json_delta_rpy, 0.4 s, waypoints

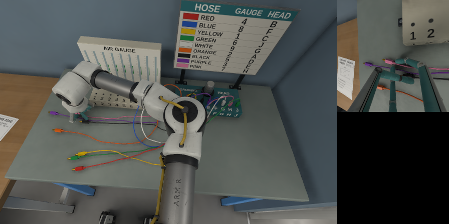R 618 206 23, 25 37 -89, -49 -75 -45, 43, tips 0 53 154, 13 8 200, -13 7 200. Base. Camera 236 -191 692, 54 -1 -84, 7 -100 6

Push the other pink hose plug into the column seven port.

{"arm": {"position": {"x": 3.2, "y": 6.1, "z": -7.3}, "rotation": {"roll": -2.8, "pitch": 2.5, "yaw": 17.8}, "thumb": {"thumb_x": 0.0, "thumb_y": 0.1, "thumb_z": -0.1}, "index": {"index_x": 0.6, "index_y": 0.9, "index_z": 0.0}, "middle": {"middle_x": 0.0, "middle_y": 0.1, "middle_z": 0.1}}, "base": {"forward": 0.0, "left": -0.1, "turn_left": 0.0}}
